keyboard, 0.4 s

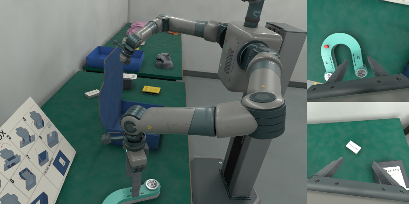R -208 593 1353, -47 88 0, 24 13 96, 118. L -23 643 577, 0 100 0, -30 0 95, 77. Base. Camera 715, 4 48 87, 100 -8 0

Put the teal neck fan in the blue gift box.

R> a72 f28 s22 i6 e20 j1
